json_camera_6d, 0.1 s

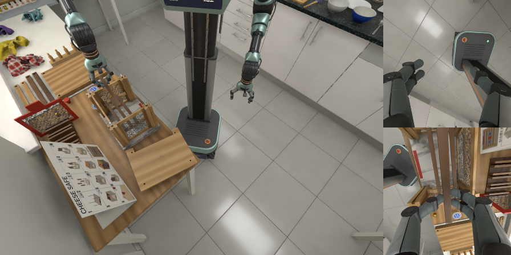R -424 -219 907, -3 58 82, -81 46 -36, 11, tips 0 -14 145, 12 13 146, -12 14 146. L 302 -177 1148, 3 51 86, -98 -15 12, 90, tips 0 54 145, 12 -53 147, -12 -53 147. Base. Camera 1734, -2 -51 -86
{"right": {"position": [-0.424, -0.219, 0.907], "rotation": [0.582, 0.674, -0.454, -0.812, 0.462, -0.356], "gripper": 0.011, "thumb": [0.000, -0.014, 0.145], "index": [0.012, 0.013, 0.146], "middle": [-0.012, 0.014, 0.146]}, "left": {"position": [0.302, -0.177, 1.148], "rotation": [-0.189, 0.844, -0.501, -0.982, -0.149, 0.118], "gripper": 0.090, "thumb": [0.000, 0.054, 0.145], "index": [0.012, -0.053, 0.147], "middle": [-0.012, -0.053, 0.147]}, "base": [0.000, 0.000, 0.000]}

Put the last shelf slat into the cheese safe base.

{"right": {"position": [-0.421, -0.218, 0.905], "rotation": [0.583, 0.676, -0.451, -0.812, 0.462, -0.357], "gripper": 0.000, "thumb": [0.000, -0.007, 0.142], "index": [0.012, 0.008, 0.143], "middle": [-0.012, 0.009, 0.144]}, "left": {"position": [0.305, -0.175, 1.148], "rotation": [-0.189, 0.846, -0.498, -0.982, -0.152, 0.114], "gripper": 0.090, "thumb": [0.000, 0.054, 0.146], "index": [0.012, -0.053, 0.147], "middle": [-0.012, -0.053, 0.147]}, "base": [-0.010, -0.014, -0.012]}
